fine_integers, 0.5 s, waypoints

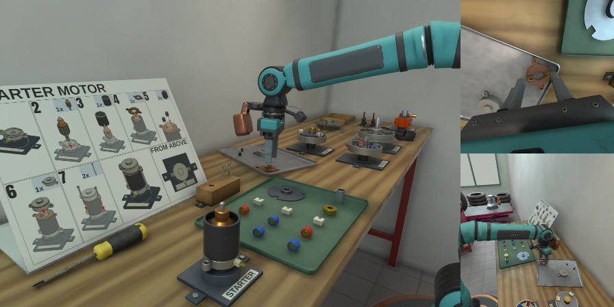R 601 -92 50, 0 0 -100, 1 100 0, 51. Camera 387 825 339, 34 -90 -29, -93 -36 3
60103,-9165,5034,232,31382,29,5126

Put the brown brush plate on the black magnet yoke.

60054,-9089,2469,226,31381,35,5126
